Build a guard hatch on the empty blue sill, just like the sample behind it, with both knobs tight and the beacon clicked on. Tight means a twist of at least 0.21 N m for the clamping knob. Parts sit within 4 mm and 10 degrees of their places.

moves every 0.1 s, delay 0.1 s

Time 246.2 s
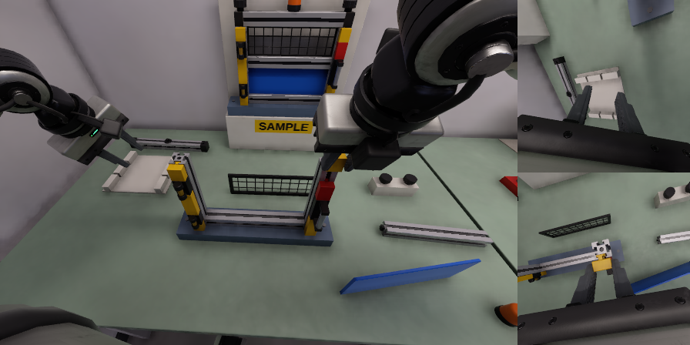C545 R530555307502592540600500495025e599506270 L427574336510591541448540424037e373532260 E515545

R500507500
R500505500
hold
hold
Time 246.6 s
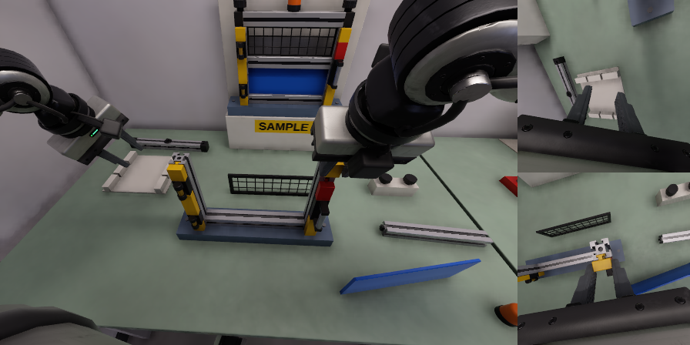C545 R530558307502592540600500495025e600507271 L427574336511591541448540424037e373532260 E515545

hold
R500507500
R500514500
R500516500
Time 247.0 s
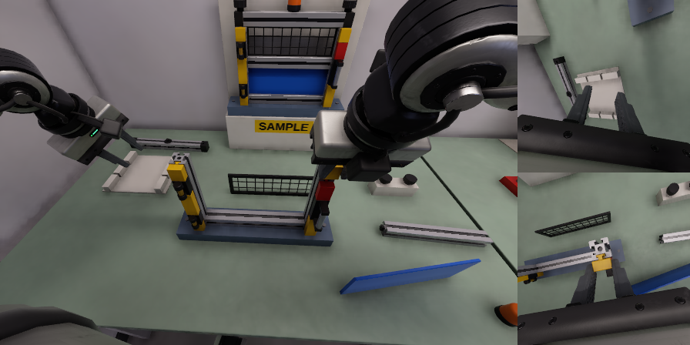C545 R530561307502592540600500495025e600509271 L427574336511591541448540424037e373532260 E515545

R500512500
R500506500
hold
hold
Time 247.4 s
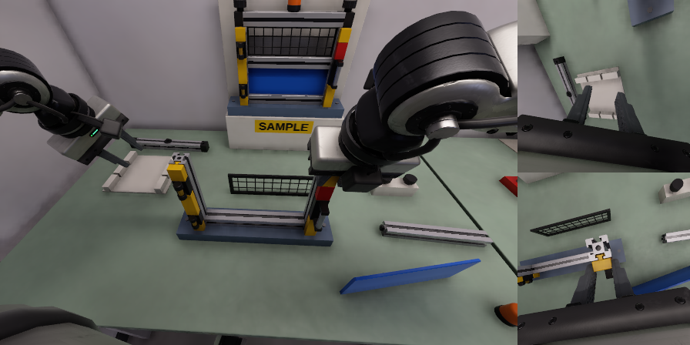C545 R530564307502591541600500495025e600510272 L427574336511591541448540425037e373532260 E515545

R500501499499500500512
hold
R500501500
hold
R500495496
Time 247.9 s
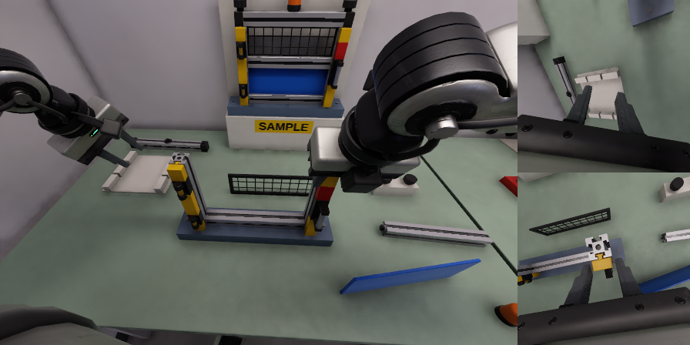C545 R530564307502592540600500496037e600510272 L427574336511591541448540424037e373532260 E515545

R499485488
R505485482499506503500
R517496480496515507500
R527508481492523510500e524507478
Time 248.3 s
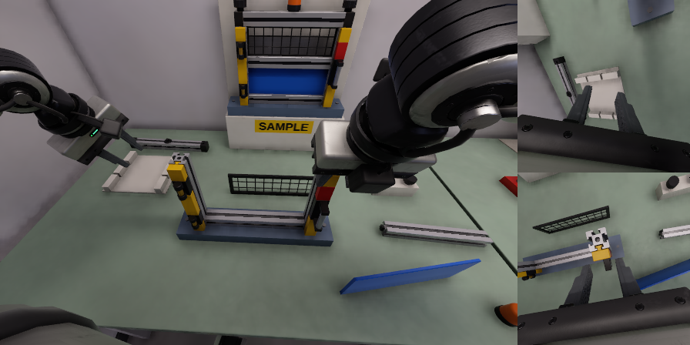C545 R532560301501592539599503489037e604509268 L427574336511591541448540425037e373532260 E515545

R532516482491529511500
R533519483491531510500
R533521484490531509500
R534521484490532508500
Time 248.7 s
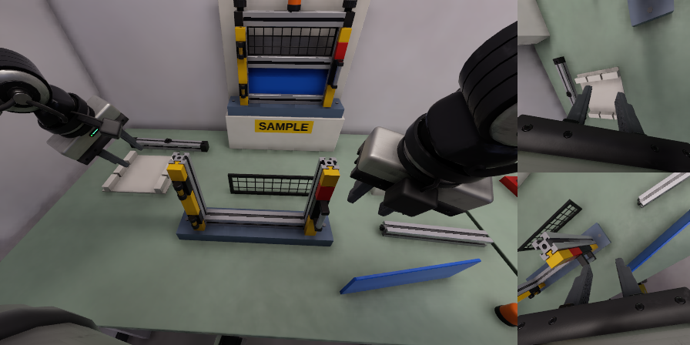C545 R545566294500597526584514448037e615515256 L427574336511591541448540425037e373532260 E515545

R534521484490532506500
R534520484490532505500
R534520484490532504500
R532519486491530503500e512510471
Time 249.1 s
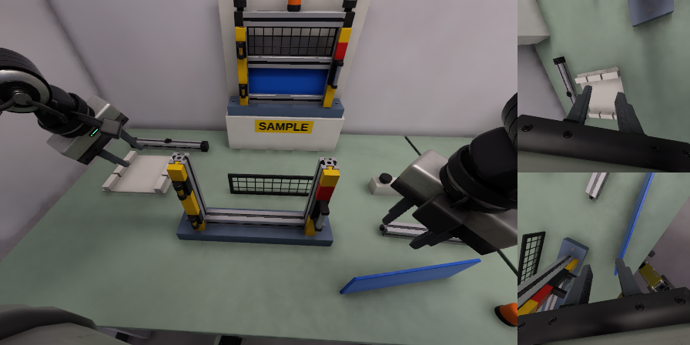C545 R560575287500599511548510413037e623522243 L427574336511591541448540425037e373532260 E515545

R528517487492527502500e508508476
R520511491494520500500e506504483 Le501501500
R510506495497510500500
R503502499499504500500
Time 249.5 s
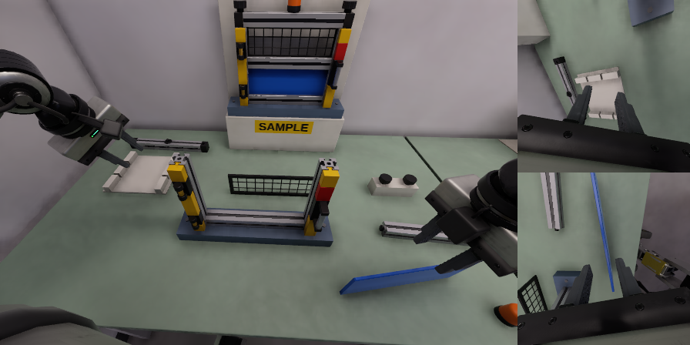C545 R570582282499600501517501401037e626525236 L427574336511591541448540425037e373532260 E515545

R501500500
hold
hold
hold
R500514500500499499491
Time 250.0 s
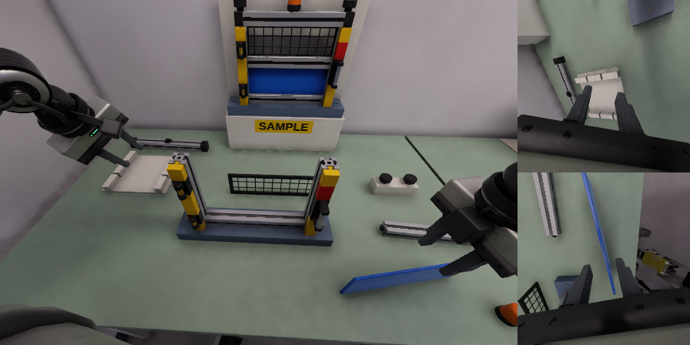C545 R571582282499600500513500401037e626524235 L427574336511591541448540424037e373532260 E515545

R500528500
R500534499
R501533500
R501531500
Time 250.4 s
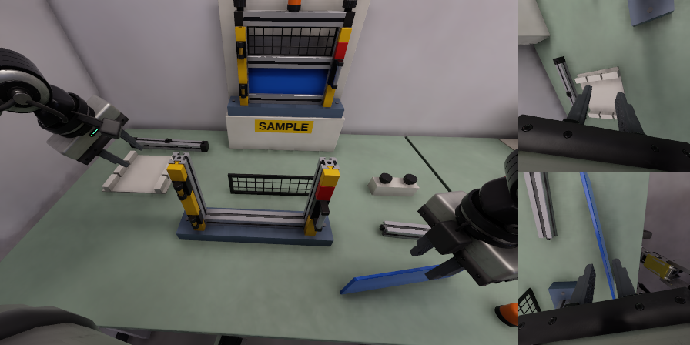C545 R571593282500600500514500401028e626529236 L427574336511591541448540424037e373532260 E515545

R500526500
R500517500
R500508500
R500503500
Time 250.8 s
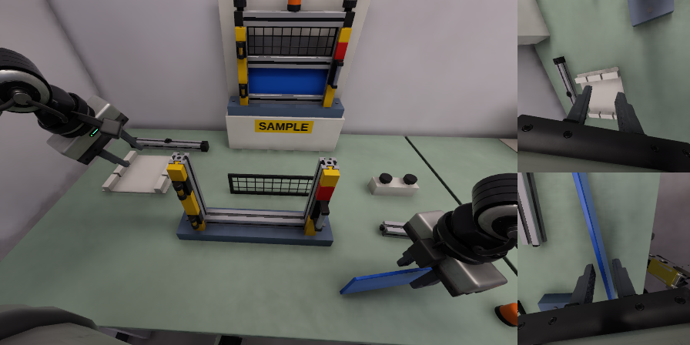C545 R571603282500600500514500401028e626533237 L427574336511591541448540424037e373532260 E515545

hold
hold
hold
R500499500500500500472
hold
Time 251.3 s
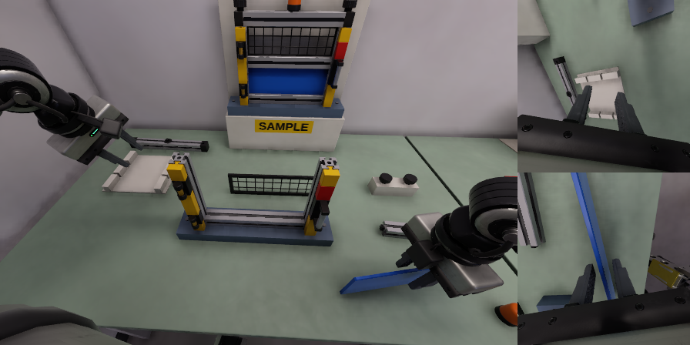C545 R571603282500600500514500401028e626533237 L427574336511591541448540424037e373532260 E515545

R500500500
hold
R500493500
R500481500
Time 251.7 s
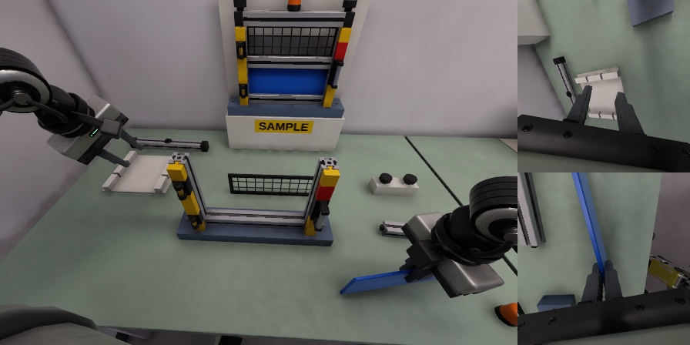C545 R571603282500600500514500401006e626532237 L427574336511591541448540424037e373532260 E515545

R493469503e498485505
R482460508500501499500
R474455512500502499500
R468454514500503500500
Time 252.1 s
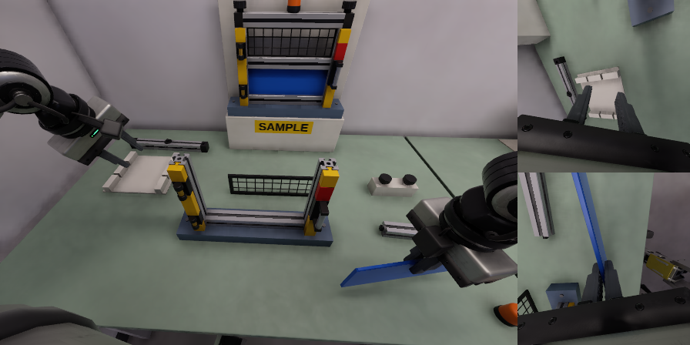C545 R567592283500600501513500401006e624528240 L427575336510591541448540425037e373532260 E515545

R466454515500503501500
R465455516500502500500e478474534
R465455516500502500500e473471532
R465454515500503500500e471471529
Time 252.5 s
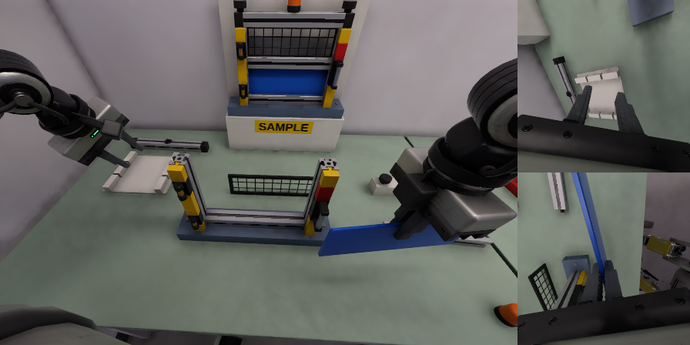C545 R551569290501600500509500400006e613514258 L427574336510591541448540424037e373532260 E515545

R465454515500503500500e470472526
R465455516500503501500e468473523
R464457516500502501500e465471519
R462460517500503500500e460465514
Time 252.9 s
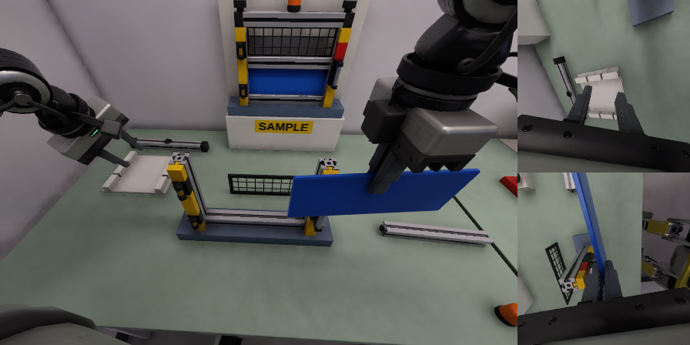C545 R536549297500600500504500400006e599502269 L427574336510591541448540424037e373532260 E515545

R457467519500503500500e455469514
R452476521501503500500e450475515
R449486523501503500500e446480514
R448495524501503500500e445490515
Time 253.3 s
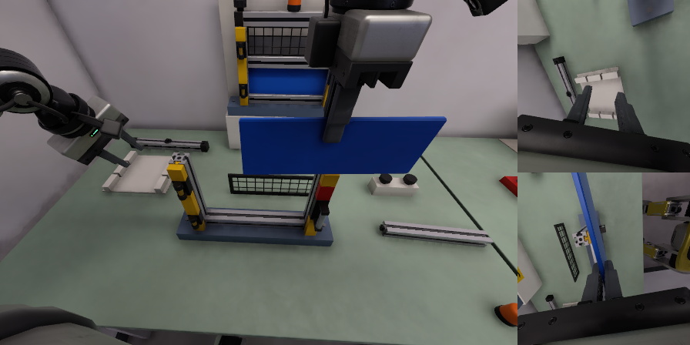C545 R517537305501600499500499400006e577490275 L427574336510591541448540424037e373532260 E515545

R450502523e448500515
R456505520500502501500e453504512
R469504514e466505507
R485502508501501500500
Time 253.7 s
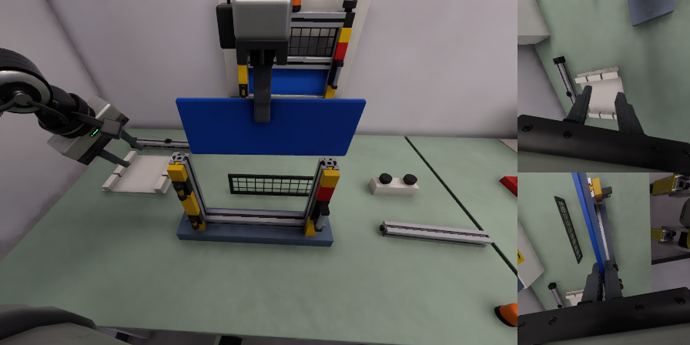C545 R498537314500600499497499400006e561491279 L427574336510591541448540424037e373532260 E515545

R496500504
hold
R500500500
hold
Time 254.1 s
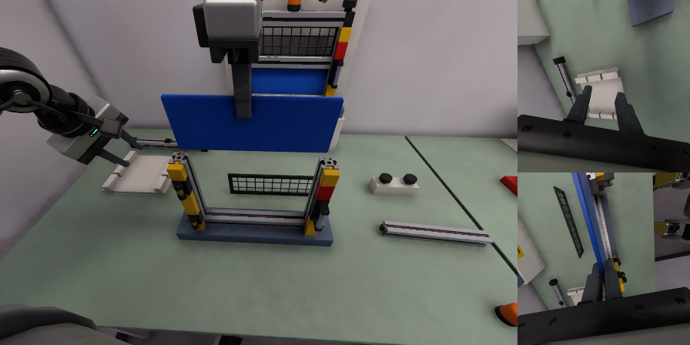C545 R494537316500600500496500400006e556491280 L427574336511591541448540424037e373532260 E515545

hold
R501506500500501500500
R501512500
R501512500
R500509500
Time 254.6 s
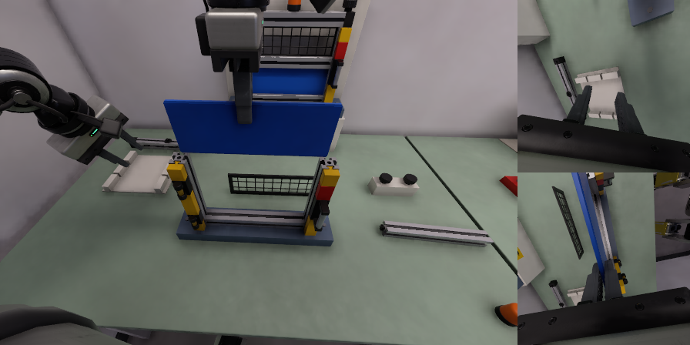C545 R494541316500600500495500400006e557492281 L427574336511591541448540424037e373532260 E515545

R500508499
R500508500
hold
R500501500
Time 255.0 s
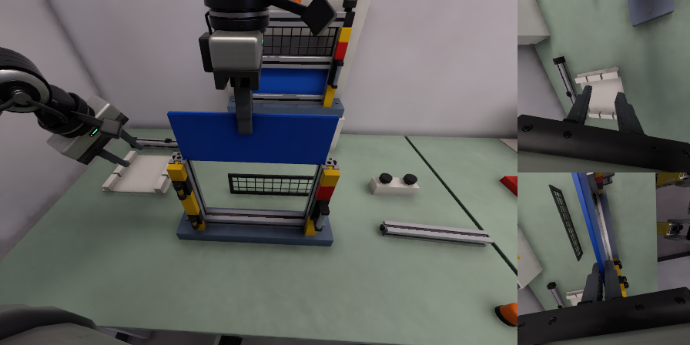C545 R494544316500600500495500400006e557493281 L427574336511591541448540424037e373532260 E515545

hold
hold
R500516500
R500533500
R500542500
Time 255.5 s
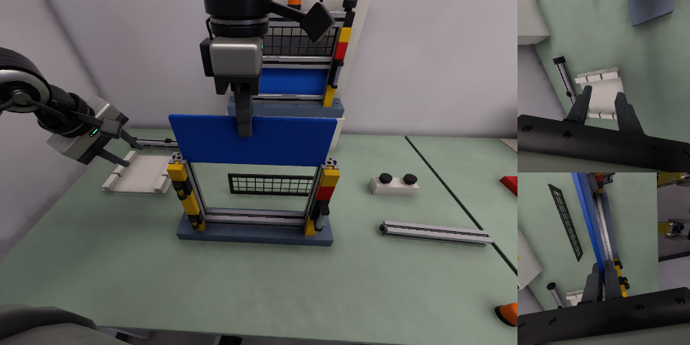C545 R494549316500600500495500400006e558496283 L427574336511591541448540425037e373532260 E515545

R501543500
R500544499
R500544500
R500544500
